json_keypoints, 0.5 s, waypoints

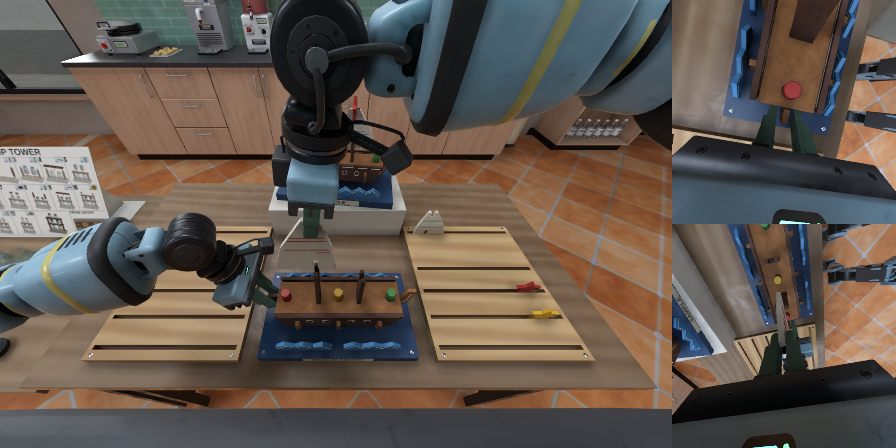R 401 36 303, 0 12 -99, -100 0 0, 8. L 403 141 74, 0 -41 -91, -100 0 1, 20. Base. Head 0 47. Camera 177 0 547, 68 0 -73, 0 -100 0
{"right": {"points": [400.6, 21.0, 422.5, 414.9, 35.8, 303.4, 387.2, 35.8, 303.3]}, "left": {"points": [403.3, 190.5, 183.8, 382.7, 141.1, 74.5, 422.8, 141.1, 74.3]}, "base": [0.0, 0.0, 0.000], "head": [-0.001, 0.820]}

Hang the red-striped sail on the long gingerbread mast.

{"right": {"points": [401.7, 20.5, 404.9, 412.4, 35.3, 285.9, 391.9, 35.3, 285.8]}, "left": {"points": [403.1, 189.1, 183.8, 382.3, 139.2, 74.8, 422.5, 139.1, 74.6]}, "base": [-0.1, 0.2, 0.000]}
